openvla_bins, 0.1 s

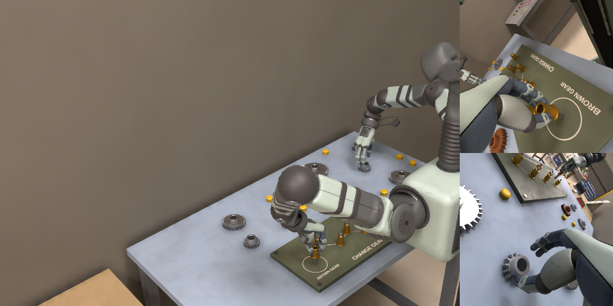R 502 19 2139, 6 85 52, -59 45 -67, 45, tips 12 10 104, 20 68 105, 5 68 105, -8 34 55. L 251 281 1692, 10 87 48, -83 34 -44, 12, tips 13 -26 105, 21 -50 106, 6 -51 105, -8 -35 47. Base. Camera 1209, -6 -85 -52

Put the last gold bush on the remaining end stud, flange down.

128 128 128 128 128 128 143 128 128 128 128 128 128 128 128 128 128 128 128 128 132 131 128 128 128 0 128 128 128 128 128 128 128 128 128 128 128 128 128 128 128
